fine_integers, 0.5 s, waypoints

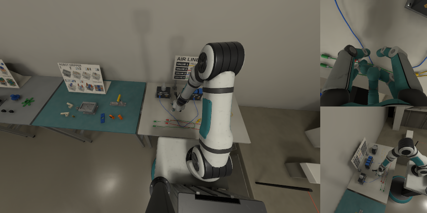R 493 90 112, 21 7 -98, -54 -83 -18, 29, tips 0 -26 147, 23 -8 146, -10 -14 110, 13 -19 86, -24 -7 147. Base. Camera 10 194 940, 51 4 -86, 9 -100 0
49291,9013,11196,-28700,8694,-2722,2852,0,-2636,14666,2342,-760,14616,-997,-1426,11046,1335,-1876,8627,-2360,-724,14679,0,0,0

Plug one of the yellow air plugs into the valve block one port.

46935,177,10269,-28401,1181,1644,3033,0,-2668,14712,2365,-776,14627,-1305,-1777,10084,1233,-1710,9365,-2324,-726,14639,-5,-1,6
